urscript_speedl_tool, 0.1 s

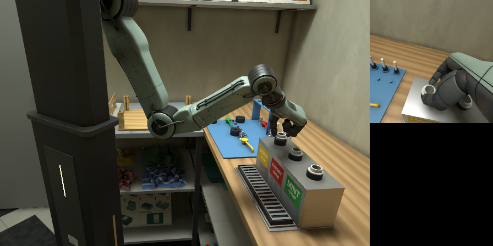R 351 353 822, 1 92 40, 100 1 -6, 15, tips 21 34 149, 20 81 150, 8 54 76, -13 51 68. Base. Camera 533, 1 37 93, 100 -3 0

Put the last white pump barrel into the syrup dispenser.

speedl(in_tool([0.055, -0.004, -0.104, -0.03, -0.43, -0.01]), a=5)
rq_move(217)
set_thumb([0.000, -0.029, 0.001])
set_index([-0.004, 0.031, 0.001])
set_middle([0.000, 0.000, 0.000])
set_ring([0.000, 0.000, 0.000])
set_base([0.000, 0.000, 0.00])
